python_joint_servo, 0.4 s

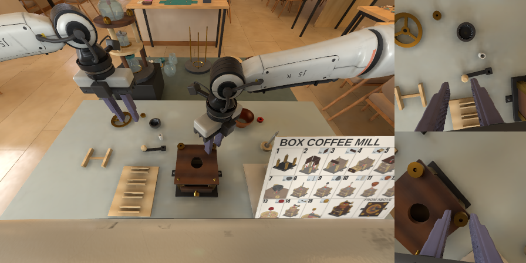R joints 101 23 -106 111 -84 75 -134, 379 -54 123, 0 1 -100, 64 -77 0, 33. L joints 103 49 -101 103 -82 87 -128, 461 233 179, 0 0 -100, -1 -100 0, 38. Torso joints 399. Base. Head 0 54. Camera 143 0 538, 58 0 -81, 0 -100 0
right.servo_j([1.771, 0.400, -1.858, 1.942, -1.473, 1.305, -2.338])
right.gripper.move(0.033)
left.servo_j([1.796, 0.851, -1.756, 1.793, -1.430, 1.523, -2.227])
left.gripper.move(0.038)
torso.move(0.399)
base.move(0.000, 0.000, 0.000)
head.move(-0.002, 0.949)

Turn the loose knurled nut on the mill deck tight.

right.servo_j([1.745, 0.400, -1.830, 1.938, -1.488, 1.335, -2.923])
right.gripper.move(0.000)
left.servo_j([1.796, 0.853, -1.757, 1.795, -1.430, 1.523, -2.227])
